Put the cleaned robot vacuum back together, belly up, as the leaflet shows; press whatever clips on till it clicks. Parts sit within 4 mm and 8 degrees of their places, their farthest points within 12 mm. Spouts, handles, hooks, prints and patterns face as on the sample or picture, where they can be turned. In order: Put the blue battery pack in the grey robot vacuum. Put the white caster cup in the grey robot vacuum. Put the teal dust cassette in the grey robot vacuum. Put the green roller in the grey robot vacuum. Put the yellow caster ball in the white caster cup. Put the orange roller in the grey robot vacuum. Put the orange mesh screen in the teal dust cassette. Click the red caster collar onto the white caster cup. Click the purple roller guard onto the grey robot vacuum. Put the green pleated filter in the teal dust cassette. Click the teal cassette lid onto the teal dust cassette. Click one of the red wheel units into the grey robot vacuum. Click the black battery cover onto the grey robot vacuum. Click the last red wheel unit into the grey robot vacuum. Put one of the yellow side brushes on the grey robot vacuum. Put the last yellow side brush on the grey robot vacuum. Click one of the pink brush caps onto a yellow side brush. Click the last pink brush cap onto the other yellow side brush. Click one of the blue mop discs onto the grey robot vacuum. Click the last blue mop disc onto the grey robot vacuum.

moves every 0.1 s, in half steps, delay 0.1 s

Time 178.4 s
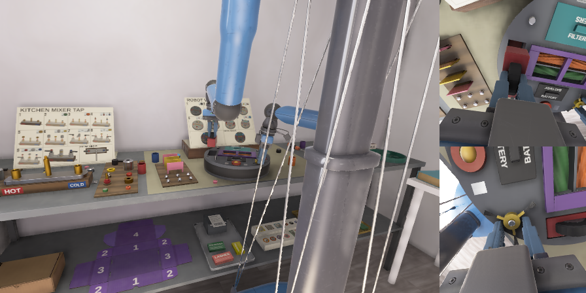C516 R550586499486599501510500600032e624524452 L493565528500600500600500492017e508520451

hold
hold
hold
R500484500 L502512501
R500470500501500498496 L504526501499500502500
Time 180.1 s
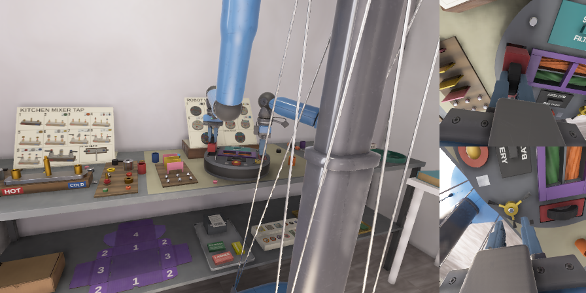C516 R551575498500600500510500600028e618525456 L494573528500600500600500491017e508520450

L501534498
L501534498
L500532500
L500530500
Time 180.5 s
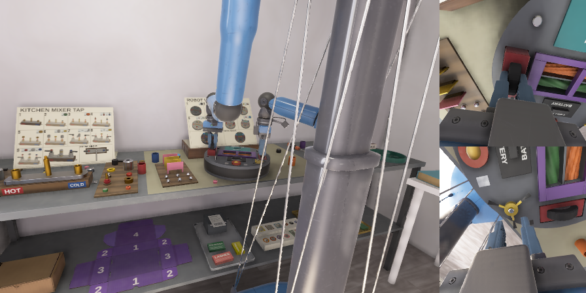C516 R551575499500600500510500600028e618525456 L494581528500600500600500491017e508520450

L500528500
L500516500
hold
hold
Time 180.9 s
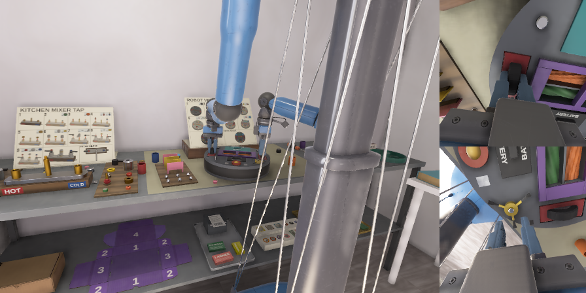C516 R551575498500600500510500600028e618525456 L494586528500600500600500491017e508520450

L501510498
L501518498
L501526498
L501532498
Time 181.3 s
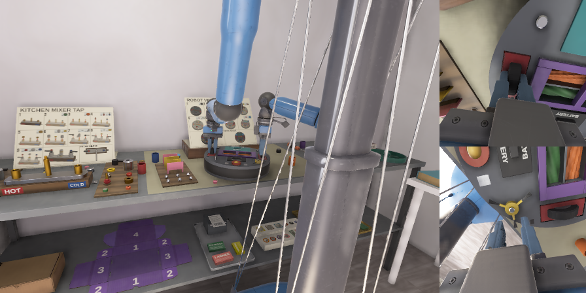C516 R551575498500600501509499600028e618525456 L494586528500600500600500491017e508520450

L501534498
L499532497
L499522497
L501510498
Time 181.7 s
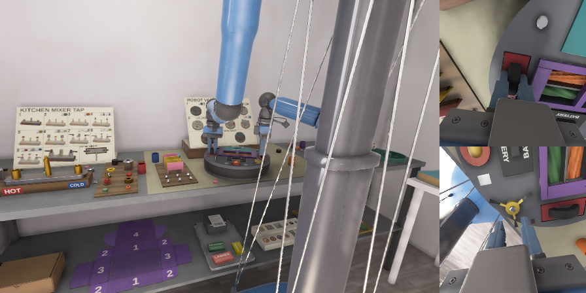C516 R551575498500600501509499600028e619525456 L494586528500600500600500491017e508520451

L501502498
L501494498
L501492498
hold
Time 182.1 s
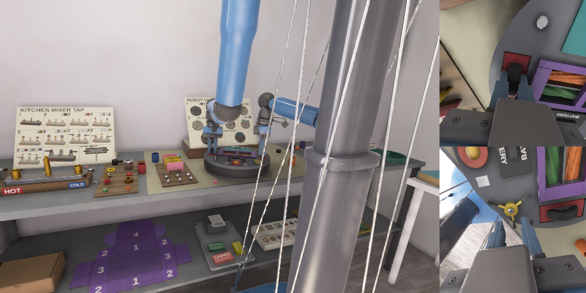C516 R551575499500600500510500600028e618525456 L494586528500600500600500491017e508520450

hold
L501496498500500500510
L501498498500500500507
hold
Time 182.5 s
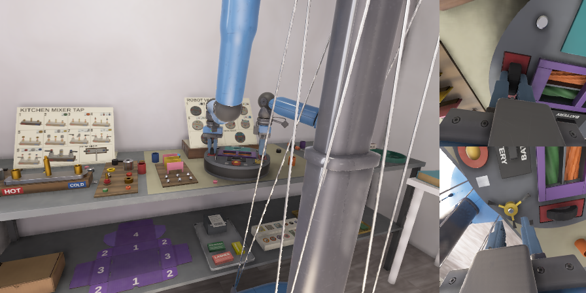C516 R551575499500600500510500600028e618525456 L494586528500600500600500491017e508520450

hold
hold
hold
hold
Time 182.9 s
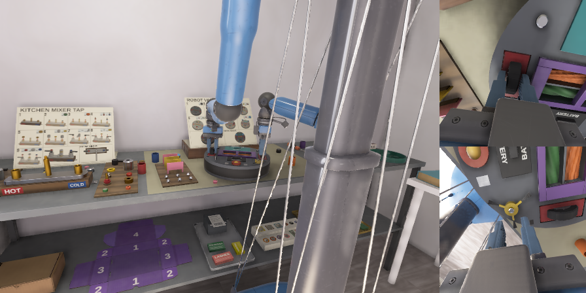C516 R551575498500600500510500600028e618525456 L494586528500600500600500491024e508520450

hold
L500482500
R501500504500502500500 L500462500500500500511
R498500533500512500500 L500452500
R496500564500524500500 L499452496
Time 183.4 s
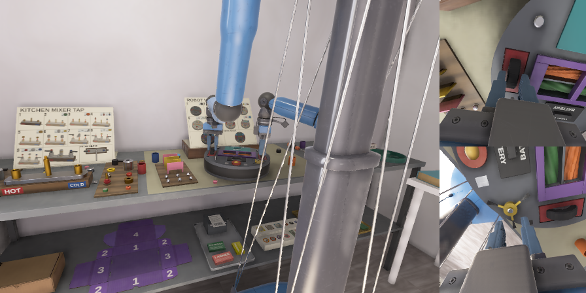C516 R551575500500600500511500599028e618525456 L494580528500600501600500491024e509520449

R484500584500532500500 L489456472500504500500
R472500588500534500500 L475464446498508499500
R449498575500534500500 L464484423498510499500
R427498554500534500500 L459504408500512500500
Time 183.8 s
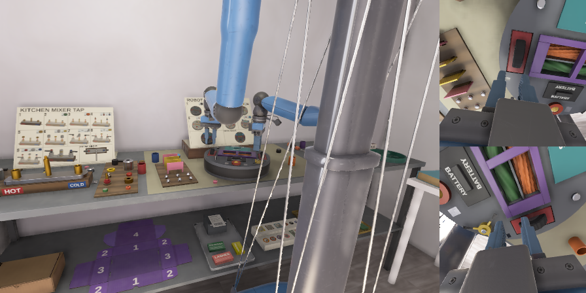C516 R545576519500600499537501593028e605524467 L489572518500600500599500486027e509523441

R412498525502534501500 L457514401500512500500
R406498502502536501500 L459514404499510502500
R402498488500536500500 L464512419499510502500
R406498483500534500500 L473508439500508500500
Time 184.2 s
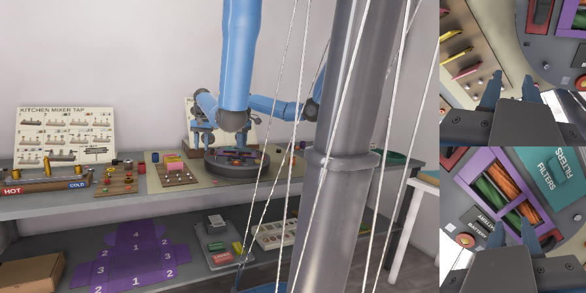C516 R527575522500600500558500581028e593521474 L481574500500600501598500479035e511525428

R421498484500528500500 L485504467
R438500488499522502500 L495502490
R464500493501514503500 L500500500497500501500
L502500501
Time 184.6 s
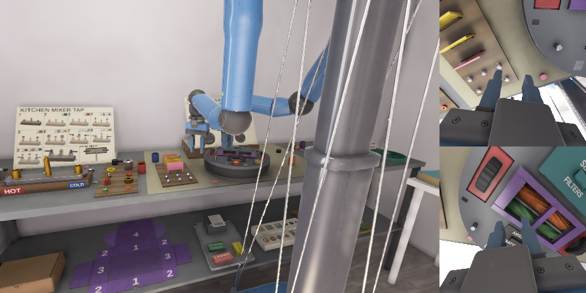C516 R511575519500600500573500568028e581516479 L478575493500600501597500476035e514525422

hold
hold
hold
hold
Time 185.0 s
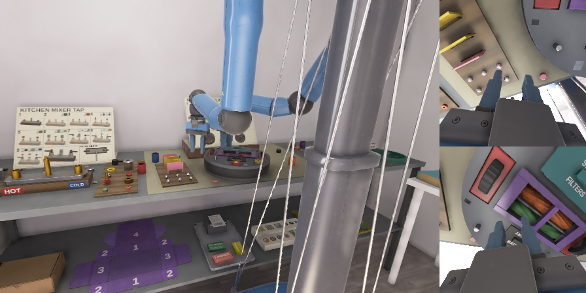C516 R511575519500600500574500568028e580515479 L479575493500600500597500476035e513525422

hold
L497500501
hold
hold
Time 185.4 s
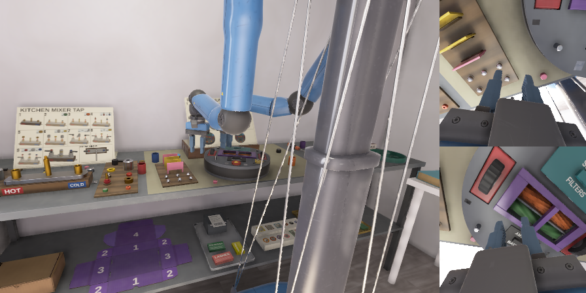C516 R511575519500600500574500568028e580515479 L478575494500600500597500476035e513525422

hold
B500501500
B501505500
B503512500
B505519500
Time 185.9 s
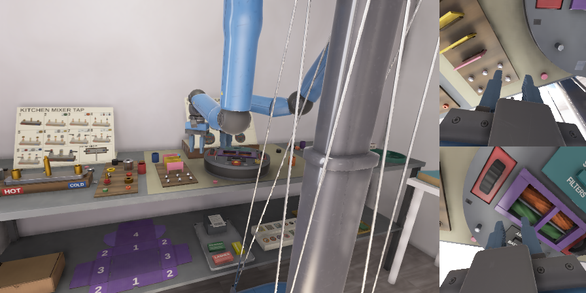C516 R510575519500600500574500568028e579515478 L477575493499600500597501476035e512525422

B506525500
B508531500
L496502499 B509536500
B510541500
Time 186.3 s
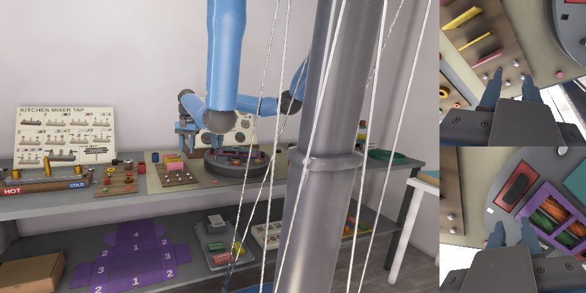C516 R497575517500600500574500568028e569515477 L465575492500600500597500476035e502525421

B511546500
B512550500
B513554501
B514558501
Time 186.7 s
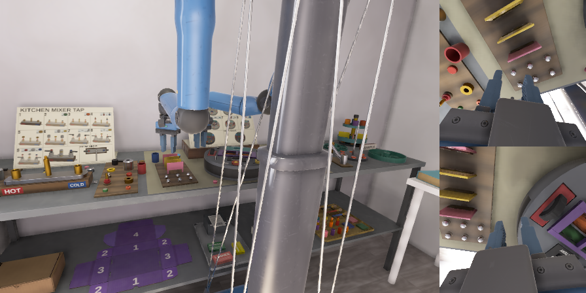C516 R476575515500600500574500568028e548515475 L444575490500600500597500476035e482525418

B515561500
B516564500
B517566500
B517567500
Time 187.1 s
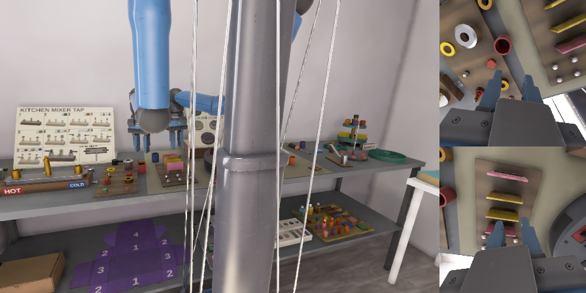C516 R448575512500600500574500568028e521515472 L416575486500600500597500476035e454525415

B516567500
B516567501
B517567501
B517566500
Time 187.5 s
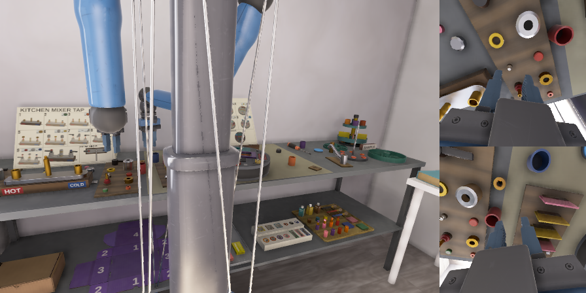C516 R413575508500600500573500568028e483515468 L381575482500600500597500476035e416525411

B516565500
B515563500
B514560500
B514557500
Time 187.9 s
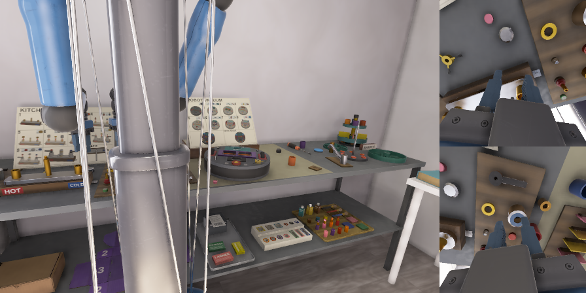C516 R385575505500600500573500568028e454515464 L352575479500600500597500476035e388525408

B513553501
B512549501
B511544500
B510539500
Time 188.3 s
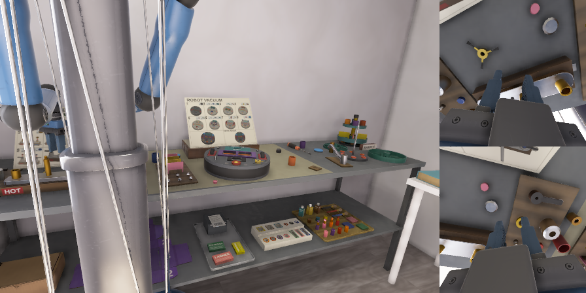C516 R364575502500600500573500568028e436515462 L332575477500600500597500476035e370525406

B508534500
B507528500
B505522500
B504516500
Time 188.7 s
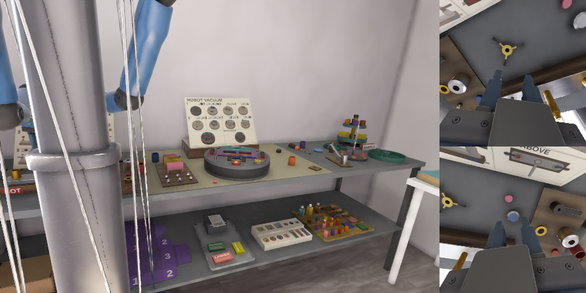C516 R349575500500600500573500568028e418515460 L316575475500600500597500476035e352525404

B502510500
hold
hold
hold
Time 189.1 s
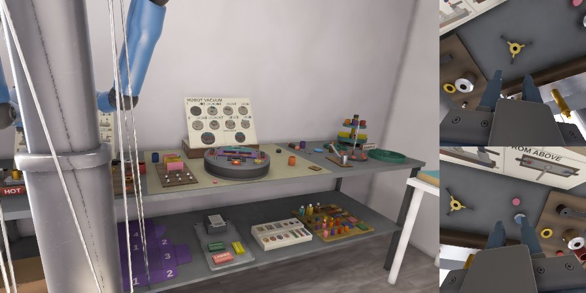C516 R346575500500600500573500568028e416515460 L314575474500600500597500476035e349525403

R505526504 L504526506
R503554510 L502554511500502500500
R502572511500502500500 L500572513
R501576509 L498576512500502500500
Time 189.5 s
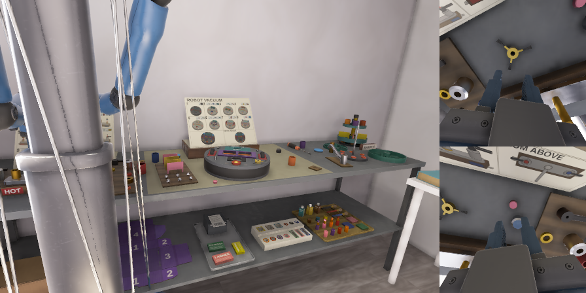C516 R347583501500600500574500568028e416515461 L315583476500600500597500475035e349525404

R502566505 L500566506
R504548501 L503550503502502501500
R503524499 L503526499
hold
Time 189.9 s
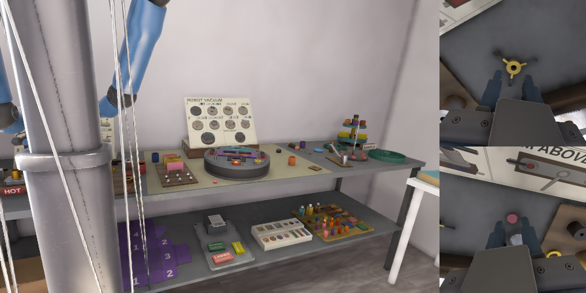C516 R348596502500600500574500567028e413513463 L315596478500600500597500474035e348525406

hold
R500500500
hold
hold
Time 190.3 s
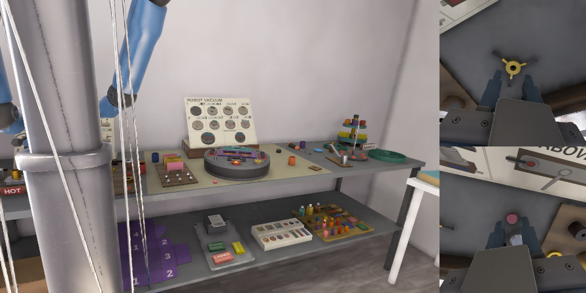C516 R348596502500600500574500567028e413513463 L315596477500600500597500474035e349525406

hold
hold
R498498499
hold
hold
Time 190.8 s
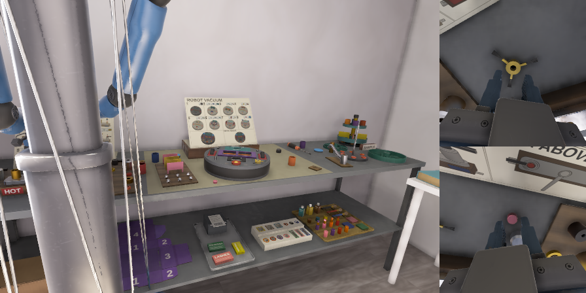C516 R347596502500600500574500567028e413513463 L315596477500600500597500474035e348525406

hold
R502516501 L499514502500498500500
R502530501498500499500 L499528504
R499530502 L499530502
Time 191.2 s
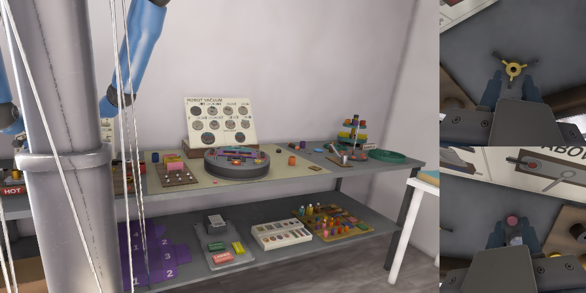C516 R348599502500600500574500567028e412513463 L315599477500600500597500475035e348525406

R497524503 L499526502
R500514500 L500516500501500498500
R500504500
hold
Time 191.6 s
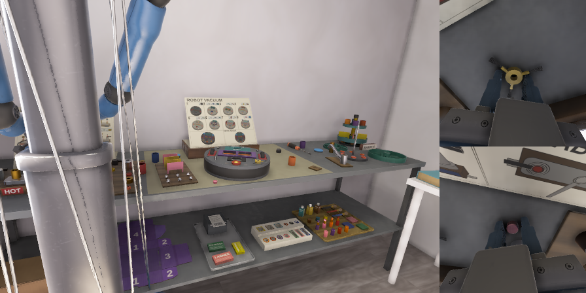C516 R347603503500600499574500567028e409511465 L315603478500600500597500475035e348525407

R501498498500500500480 L500498500500500500487
hold
R500500500
hold
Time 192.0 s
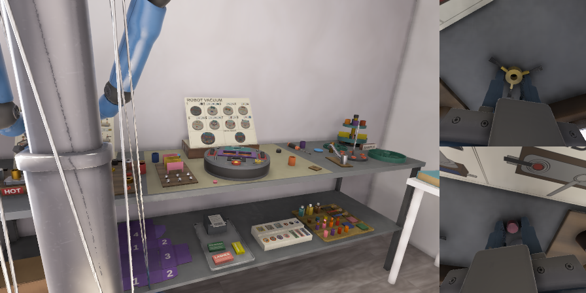C516 R347603502500600499574500567027e409511465 L315603478500600500597500475025e348525408

hold
hold
L503500499500500500496
hold
L500500500
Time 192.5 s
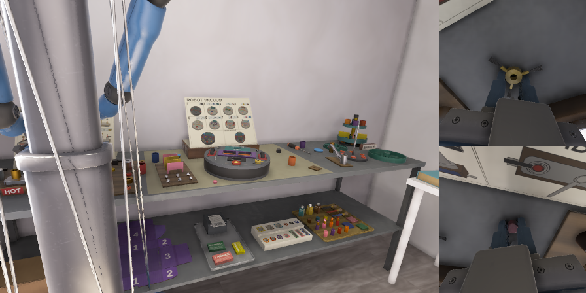C516 R347603502500600499574500567018e409510465 L315603478500600500597500475025e348525407

hold
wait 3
R500466500 L500472500
R500428500 L500442500
R501404498 L502422501
